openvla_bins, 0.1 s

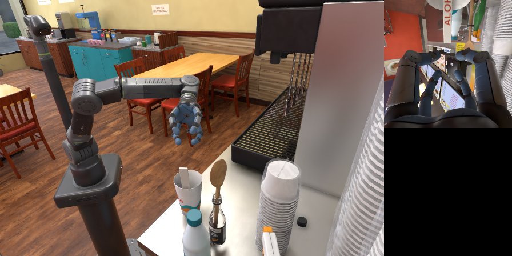R -19 23 708, -4 70 -71, 65 -52 -55, 48, tips 0 -32 147, 32 0 147, 0 32 147, -32 0 147. Camera 633, -6 -87 -49

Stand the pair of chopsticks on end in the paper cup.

128 127 128 128 128 128 81 128 128 128 128 128 128 128 128 128 128 128 128
